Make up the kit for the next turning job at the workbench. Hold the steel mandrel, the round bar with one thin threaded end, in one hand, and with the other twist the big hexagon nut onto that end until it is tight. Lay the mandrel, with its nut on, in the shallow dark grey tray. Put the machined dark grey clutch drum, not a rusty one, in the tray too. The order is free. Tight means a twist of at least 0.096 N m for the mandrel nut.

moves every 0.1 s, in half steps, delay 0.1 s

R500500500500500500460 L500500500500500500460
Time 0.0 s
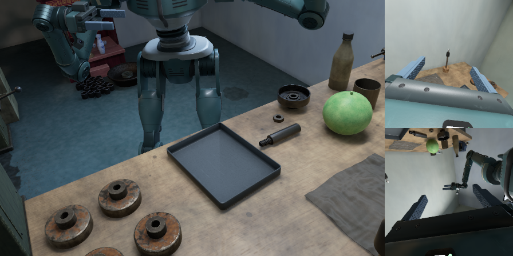C537 R439574486599507492508506599110e375632534 L562536452494507400401509507110e590598532

R503494491497502497460 L502512485504500499460
R512484476493504490460 L506528463510502499460
R519476459489506483460 L507554446518504497460
R526468446485506477500 L505578440524506497500
R528466440482508474500 L498596452530506495500
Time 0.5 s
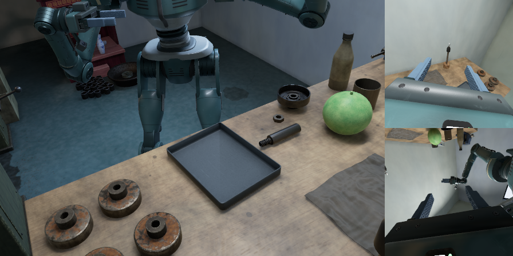C537 R441571480599497489512512599073e379633531 L563544444492516402401510509078e590597532

R531470435481510472500 L495608468534508494500
R531478435481510472500 L488614489534508494500
R532486432482510474500 L485616505532508497500
R533500428482510474500e576504484 L482614516532506497500
R534516423482508474500e582502488 L481612520532506495500
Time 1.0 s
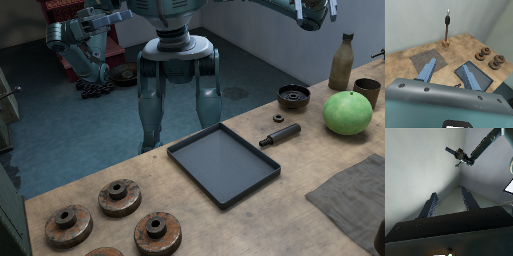C537 R450564463594471484523524594055e395634525 L561573439487545411402509519060e590601535

R534534425482508476500 L480612525532508495500
R531548430486508479500 L481612527532508497500
R529560437489506484500 L481610527534508496500
R527566442490506488500 L481610527534506494500
R526570446490504488500 L481610527532506495500
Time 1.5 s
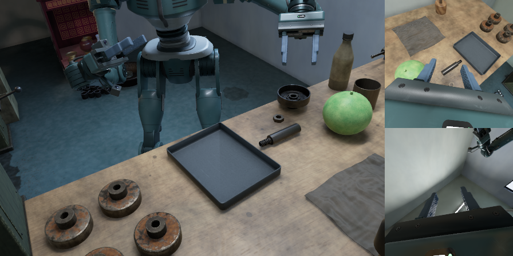C537 R458575444586451484534530589055e413634522 L556602446484569429404507528060e588606541

R526572446492504488500 L481610528532508495500
R526572446493504490500 L483610528532508495500
R524570447493504492500 L483606528530506495500
R520558456494504493500 L484590524526506496500
R516544468496504495500 L489568518520504498500e493512496
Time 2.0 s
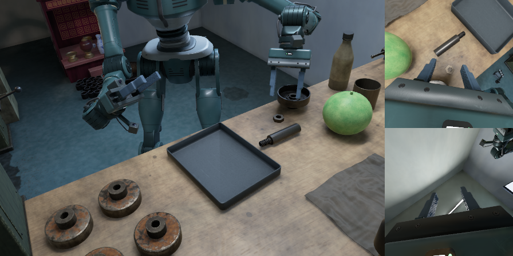C537 R465594430580441485540533585055e419627515 L550631453484586452406502535060e588608544

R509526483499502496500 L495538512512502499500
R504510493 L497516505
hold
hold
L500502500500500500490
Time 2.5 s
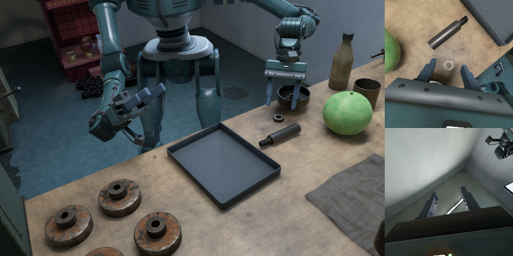C537 R467598427578439485542533585055e420622510 L549638455484590459407500537060e587610544

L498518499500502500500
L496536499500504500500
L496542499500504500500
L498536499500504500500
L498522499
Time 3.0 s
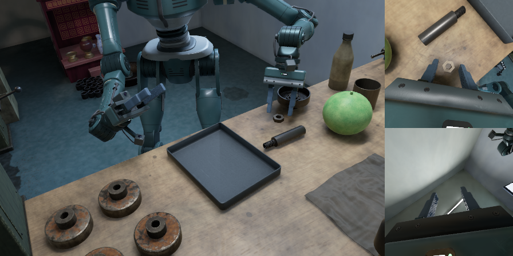C537 R467598427578440485542533585055e420623510 L549645455483590460408500539050e586611545

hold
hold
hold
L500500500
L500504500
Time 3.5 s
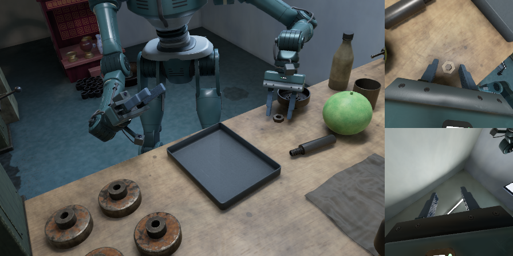C537 R466598427578440485542533585055e420623510 L548647455482590460408500540050e585612545

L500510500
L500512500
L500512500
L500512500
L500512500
